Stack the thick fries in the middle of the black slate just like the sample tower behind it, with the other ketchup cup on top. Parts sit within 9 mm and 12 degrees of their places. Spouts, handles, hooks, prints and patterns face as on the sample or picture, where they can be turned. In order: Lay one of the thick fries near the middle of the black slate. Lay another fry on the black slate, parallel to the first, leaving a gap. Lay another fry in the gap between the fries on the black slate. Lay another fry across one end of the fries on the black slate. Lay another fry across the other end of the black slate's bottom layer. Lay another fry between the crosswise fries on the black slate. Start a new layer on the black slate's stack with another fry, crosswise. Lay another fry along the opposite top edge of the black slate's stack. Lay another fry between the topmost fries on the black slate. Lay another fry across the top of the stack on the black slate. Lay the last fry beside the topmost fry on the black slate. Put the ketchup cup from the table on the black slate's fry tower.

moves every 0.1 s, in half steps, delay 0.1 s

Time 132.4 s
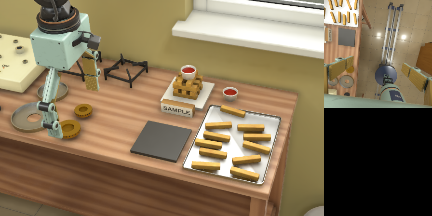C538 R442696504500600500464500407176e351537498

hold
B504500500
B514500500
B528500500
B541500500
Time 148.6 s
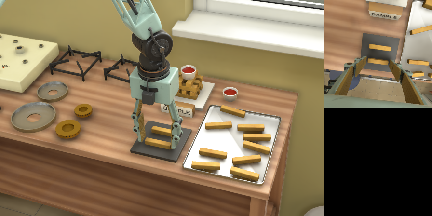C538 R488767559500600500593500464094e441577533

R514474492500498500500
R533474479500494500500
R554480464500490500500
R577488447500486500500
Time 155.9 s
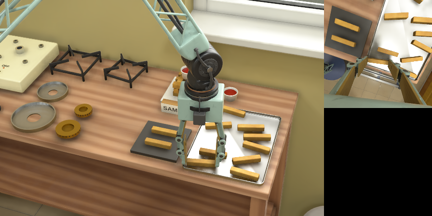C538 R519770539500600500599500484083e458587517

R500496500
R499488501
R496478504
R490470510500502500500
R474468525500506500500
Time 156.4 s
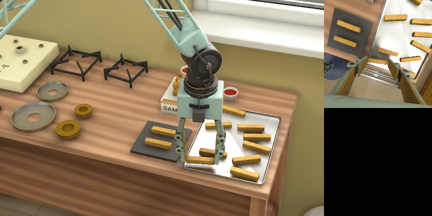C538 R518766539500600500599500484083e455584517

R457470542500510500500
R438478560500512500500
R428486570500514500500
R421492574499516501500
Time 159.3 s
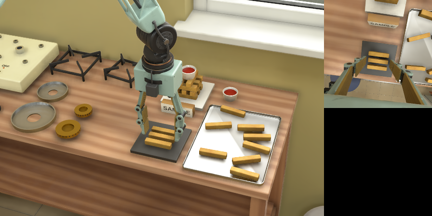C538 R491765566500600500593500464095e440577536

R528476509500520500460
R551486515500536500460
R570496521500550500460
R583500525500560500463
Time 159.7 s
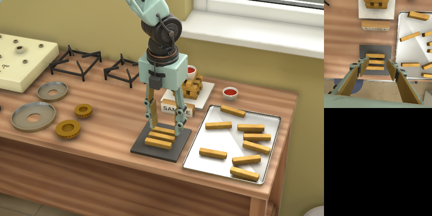C538 R498760568500600500585500447057e442579536

R586500528500564500500
R589502528500566497500
R587504527500564497500
R587502527500564497500
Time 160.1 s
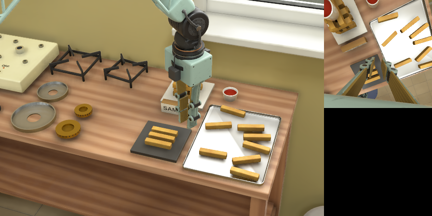C538 R516761574498600499552500415027e450589537

R586500525501564496500
R575502522501556496500
R559500518501544496500
R539502512501528496500
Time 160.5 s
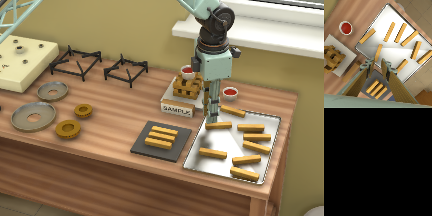C538 R532760579498600500512500401027e457598538

R521502507501514496500
hold
R501502501500500497500
hold
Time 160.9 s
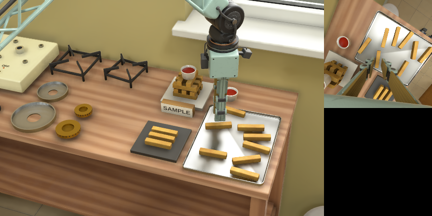C538 R536761580499600500502500400027e458599539

hold
R500514500
R500530500
R500544500
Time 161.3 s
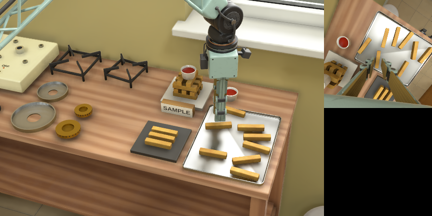C538 R537762580500600500502500400027e459601539

R497542500
R500530500
R500518500501500499488
R500510500
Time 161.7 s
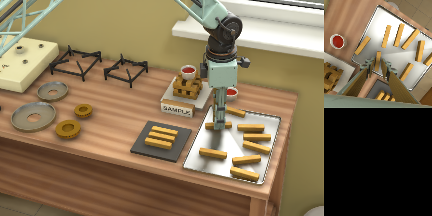C538 R537770580500600500502500400027e461605540

hold
hold
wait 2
R500496500
R500488500
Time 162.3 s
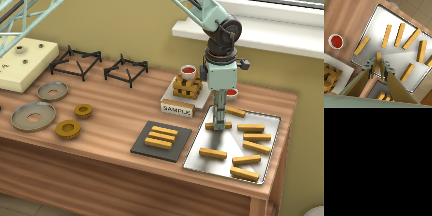C538 R536771580500600500502500400016e461604540

R500476500
R497466500500498500500
R485462496499490501500
R468460492499478501500
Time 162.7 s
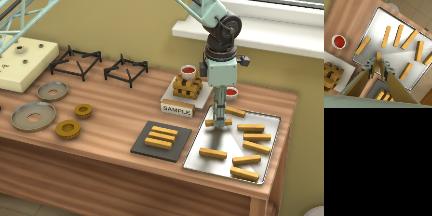C538 R536766580500600500503500400016e458600539

R444462488500464500500
R422468483500450500500
R406478480499440501500
R401488479499436501500
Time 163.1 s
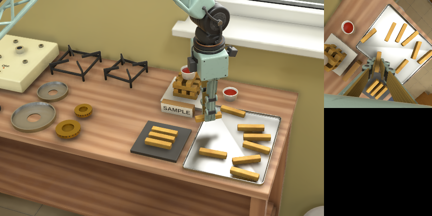C538 R523759577501600501532500405016e449588537

R397496477499434504500
R397496477499434504500
R398500479499436504500
R401500479499438504500
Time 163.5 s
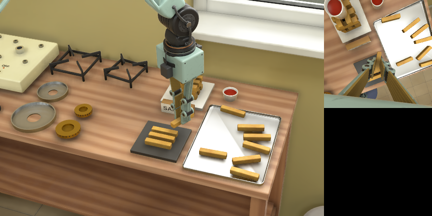C538 R502758573502600501571499430016e440577536

R414500480499444504500
R432502485499456504500
R456500489499472504500
R476500495499486504500
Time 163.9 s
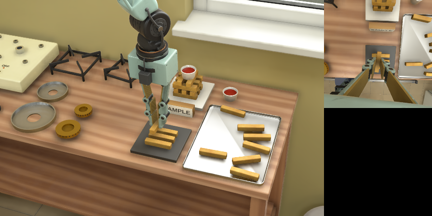C538 R486758569501600501592499460016e433571536

R494500500499494504500
hold
hold
R500502500
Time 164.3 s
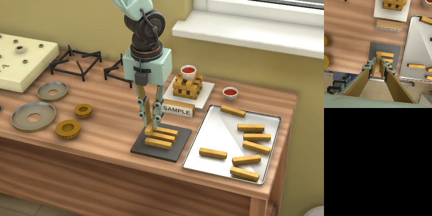C538 R484757569500600500593500464016e433572536

hold
hold
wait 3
R501510499
R500522500
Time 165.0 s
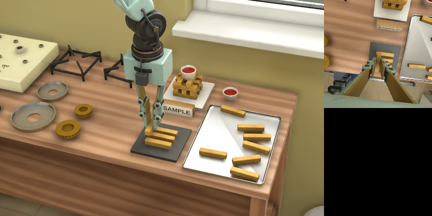C538 R484758569499600500593501464016e434572537

R500530500
R500528500
R500520500
R500514500500500497511
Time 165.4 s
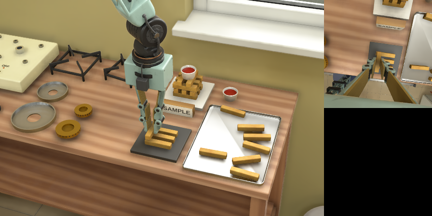C538 R484763569499600500593501464016e437576538

R500506500
R500502500500500500500
hold
hold
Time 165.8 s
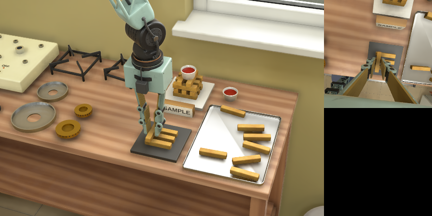C538 R484765569500600500593500464028e437576539

hold
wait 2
R500496500
R500492500
R500484500
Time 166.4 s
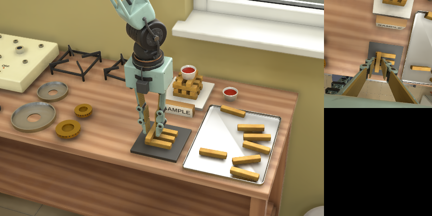C538 R484764569500600500593500464028e437576539

R500480500500500500540
R506478497500500500540
R514478495500498500540
R536482485500494500540
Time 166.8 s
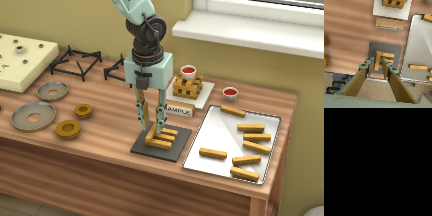C538 R486760568500600500594500465046e435573537

R557486475500488500540
R580494464500484500534
R595498460500482500500
R602500456500480500500
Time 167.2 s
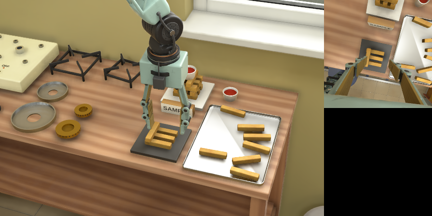C538 R500758562499600500597501475095e442576530

R604502455499480499500
R604500455500480497500
R604502455499480496500
R605502453499480496500
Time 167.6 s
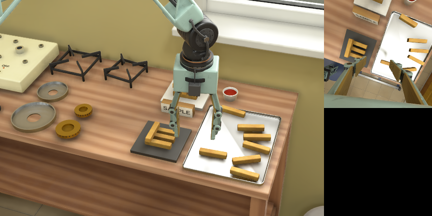C538 R522758552498600500599502489094e452583523

R604504455499480496500
R602508456501480496500
R601514458501482496500
R588514462499484496500
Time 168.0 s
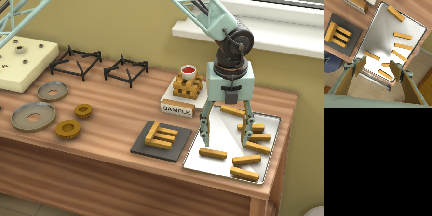C538 R543759543498600501600502503094e463593516

R571514470499486496500
R544512482
R524510490500496494500
hold
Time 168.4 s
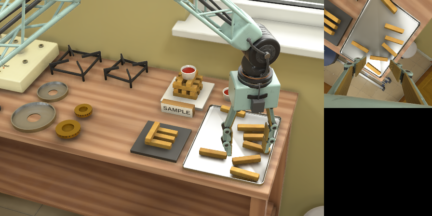C538 R554761539498600501599502510094e469600513

hold
hold
hold
R500512500
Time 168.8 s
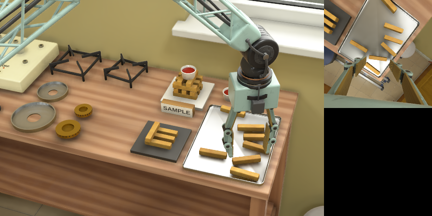C538 R554761539500600500599500511094e468600514

R500526500
R500536500
R500534500
R500524500
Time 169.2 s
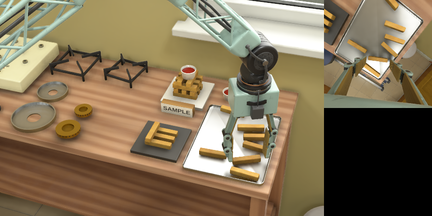C538 R554767539500600500599500510094e471603514

R500516500500500500488
R500508500
hold
R500502500
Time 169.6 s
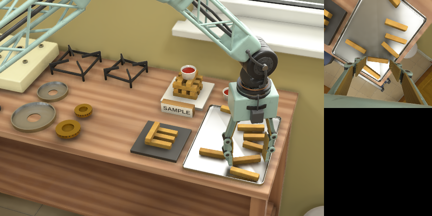C538 R554770539499600500599500510083e471605515

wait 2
R500494500
R500488500
R497476503500504500500
R491468506500510500500
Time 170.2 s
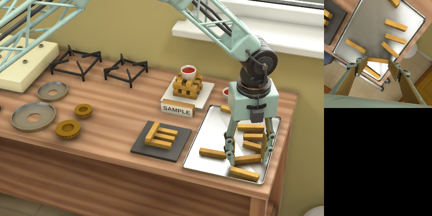C538 R554768539500600500599500510083e470603514

R479460510500522500500
R464458515500536500500
R449462522500550500500
R440470527499560501500
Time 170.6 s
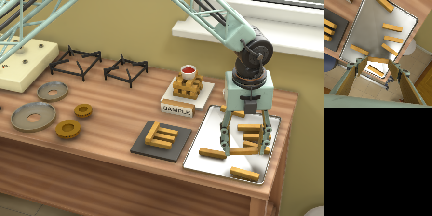C538 R548760541500600501600500491083e464594515

R436478529499566501500
R436488529500566503500
R433496529500566503500
R436498529500566503500
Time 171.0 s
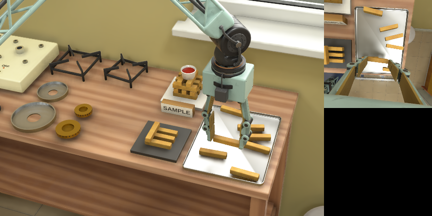C538 R535757547501600500585499447083e456586519

R435500530500566503500
R436500529500566503500
R435500527500566503500
R435500530500566503500
